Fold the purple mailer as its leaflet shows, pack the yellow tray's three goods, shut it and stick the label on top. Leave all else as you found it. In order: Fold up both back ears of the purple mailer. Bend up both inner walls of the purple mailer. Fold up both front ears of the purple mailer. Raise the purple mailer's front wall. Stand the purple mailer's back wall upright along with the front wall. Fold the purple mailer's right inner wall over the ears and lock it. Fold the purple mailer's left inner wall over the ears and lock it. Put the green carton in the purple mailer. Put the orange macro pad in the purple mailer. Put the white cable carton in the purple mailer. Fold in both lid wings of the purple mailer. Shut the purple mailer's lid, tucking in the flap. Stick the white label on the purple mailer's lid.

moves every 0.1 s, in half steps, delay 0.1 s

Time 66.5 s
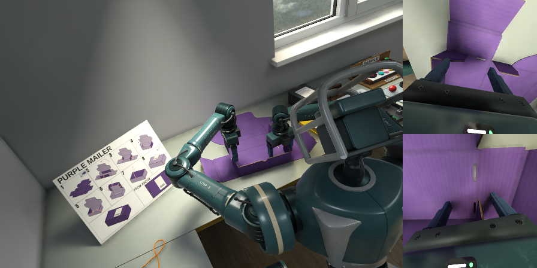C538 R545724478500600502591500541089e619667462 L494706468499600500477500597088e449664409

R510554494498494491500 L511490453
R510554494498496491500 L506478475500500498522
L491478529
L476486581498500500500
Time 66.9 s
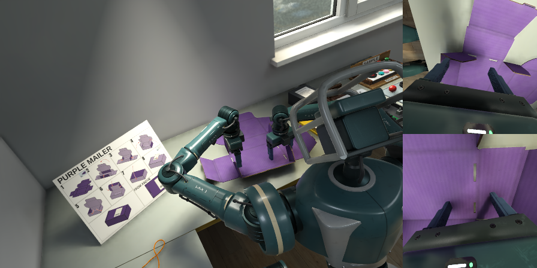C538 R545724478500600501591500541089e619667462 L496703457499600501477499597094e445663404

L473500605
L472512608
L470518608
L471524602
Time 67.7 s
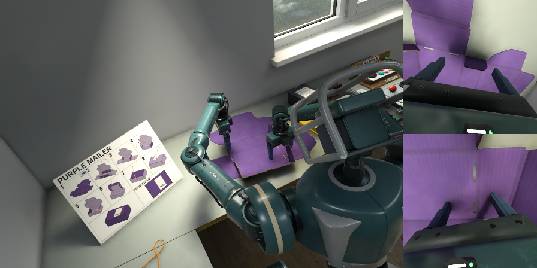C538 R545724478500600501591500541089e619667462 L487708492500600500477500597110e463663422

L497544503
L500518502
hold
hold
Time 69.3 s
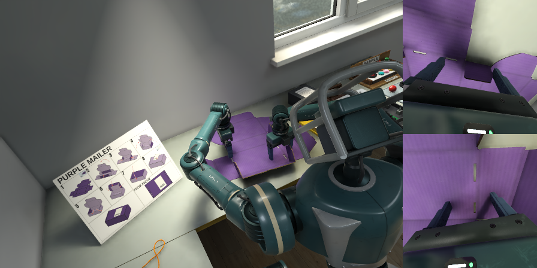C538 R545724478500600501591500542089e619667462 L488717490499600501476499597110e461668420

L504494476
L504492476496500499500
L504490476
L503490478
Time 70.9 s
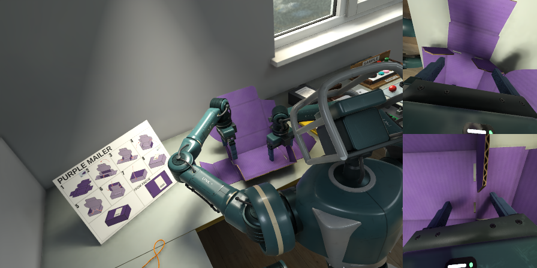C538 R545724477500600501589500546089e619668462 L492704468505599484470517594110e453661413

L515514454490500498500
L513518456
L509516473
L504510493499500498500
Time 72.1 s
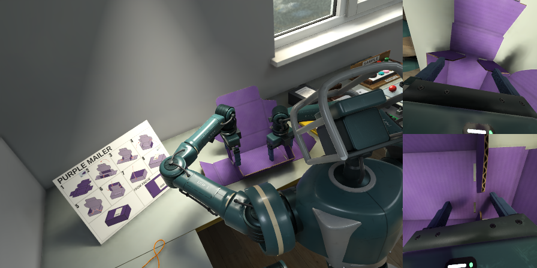C538 R545724477500600501589500546089e619668462 L494705464500600499470500595110e447658406

hold
hold
L499516506500500500486
L500516508500500500472
L500520508
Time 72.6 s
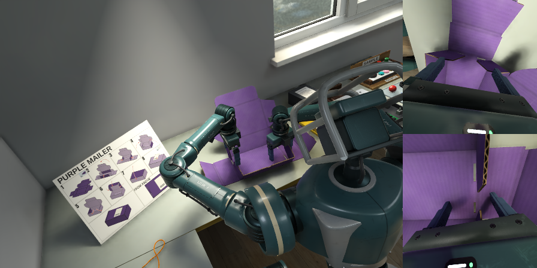C538 R545724477500600501589500546089e619668462 L494705464500600500470500595106e447658406

L501520506500500500468
L501520506
L501522506500500500473
L501522506
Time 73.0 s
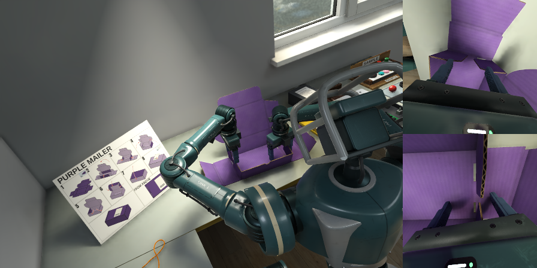C538 R545724477500600501589500546089e619668462 L494707465500600500470500595069e447659407

L501522506500500500480
L501522506
L501522506500500500491
L501526504
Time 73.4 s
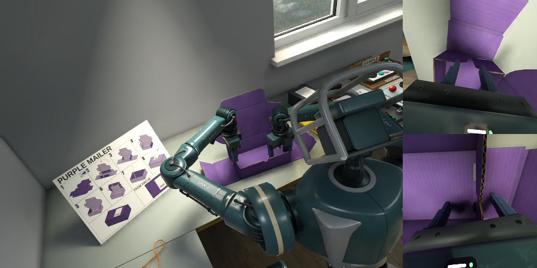C538 R545724477500600501589500546089e619668462 L494708465500600500470500595040e447660407

L501526504
hold
hold
R506528501 L500530502498500501492
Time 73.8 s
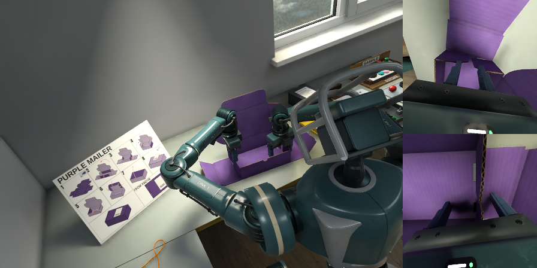C538 R545724477500600501589500546089e619668462 L494709465500600501470499595038e447660407

R500504502500512492467 L500534502498500501490
R489488512501524496500 L500530502
R478476523500530502500 L500532502
R468470513499520504500
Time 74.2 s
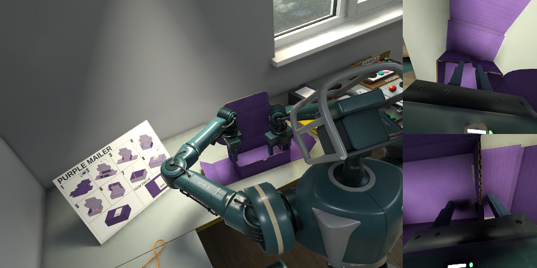C538 R543722479501600500593499536072e617667462 L495710465499600500470500596028e447660407

R463476499500510500500
R466476496
R482468498
R523442508
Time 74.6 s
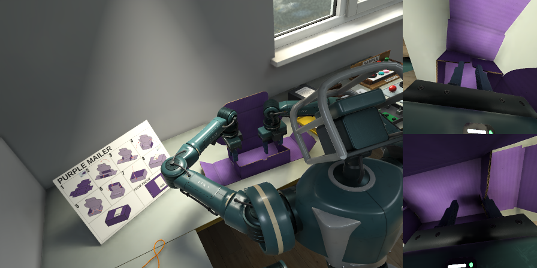C538 R537716479500600500596500529056e610664462 L495710465499600500470500596028e447660407

R560422516500498500460
R587444525500500500460
R597480532500500500460
R599500534497500503460
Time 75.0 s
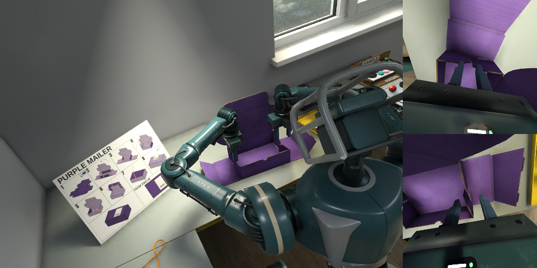C538 R551703482500600501596500529039e621658462 L495710465499600500470500596028e447660407

R599508534496500509465
R595516531493500521500
R588526529489500530500
R572538526487500536500
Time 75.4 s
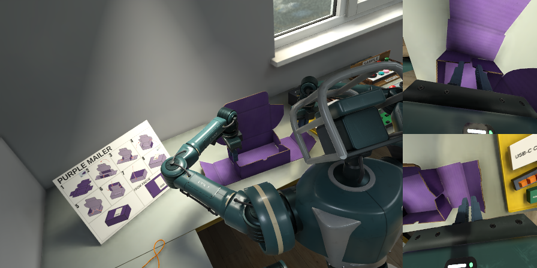C538 R570704488491600498595510529008e643661459 L495710465499600500470500596028e447660407

R551550518487500538500
R517574508487500538500e554548466
R484586498487500536500
R467554492492500525500
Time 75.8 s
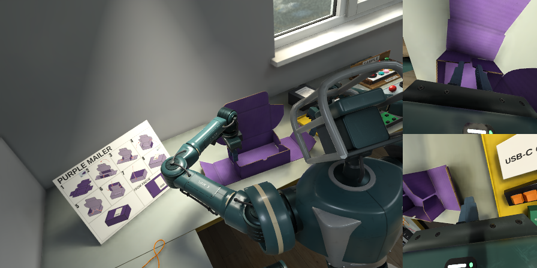C538 R581718492460591487587542527000e660672451 L495710465499600500470500596028e447660407

R463508491497500512500
R461484491499500504500
R463484491498500501500
R477492494500500502500
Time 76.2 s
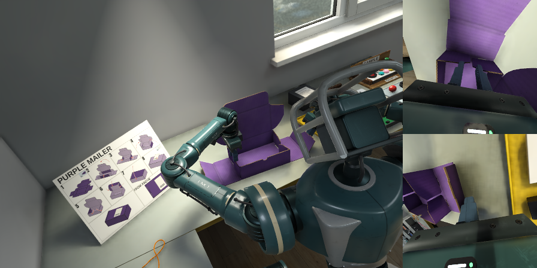C538 R573719489451586485582551526000e659676450 L495710465499600500470500596028e447660407

hold
R498502501
R498502501498500500500
hold
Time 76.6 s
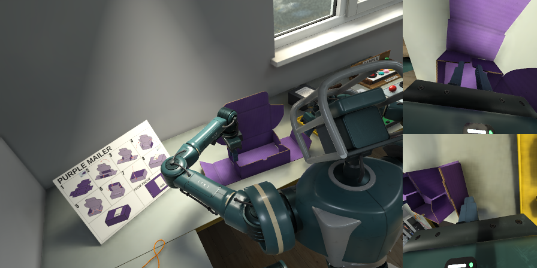C538 R572718489451586485582551526000e658676451 L495710465499600500470500596028e447660407

R497502503
R491494504500500498500
R485484504501500496500
R477474501502498492500
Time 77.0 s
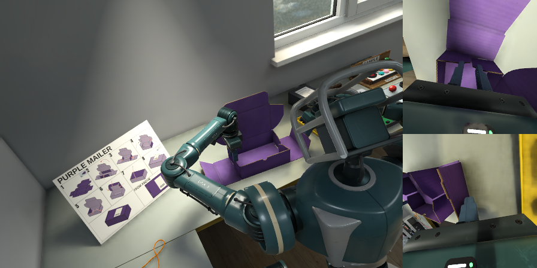C538 R571717489452586485582551526000e657676451 L495710465499600500470500595027e447660407

R472468495503500488500
R463468491505500489500
R459470490503500488500
R459476490504500483500
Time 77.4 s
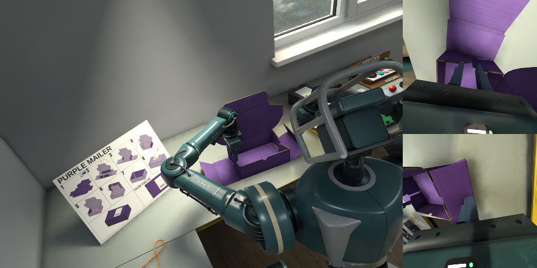C538 R564710487459590487586543527000e651671455 L495710465499600500470500595027e447660407

R459480490507500479500
R473490493505500487500
hold
L496530501500500500500
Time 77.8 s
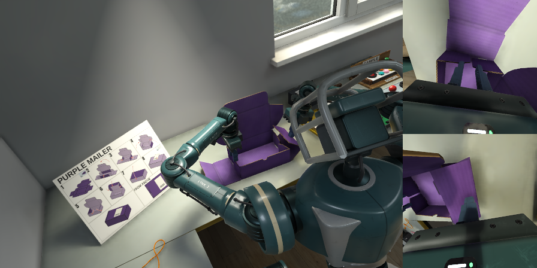C538 R558706485469595491590532528000e642666459 L495710465499600500470500595027e447660407

R498502501
R494502501499500498500
R478496499503498486500
R462492495508498475500
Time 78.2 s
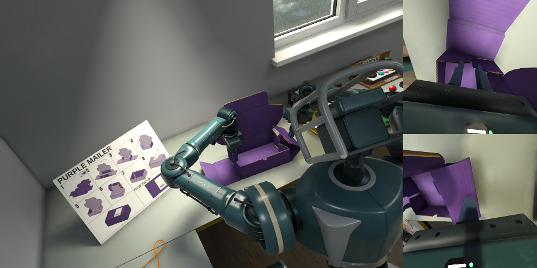C538 R557706485471595491591531528000e642666459 L495710465499600500470500595027e447660407

R452492493509498469500
R453496491509500469514
R459502490509500473500
R471506493507500479540
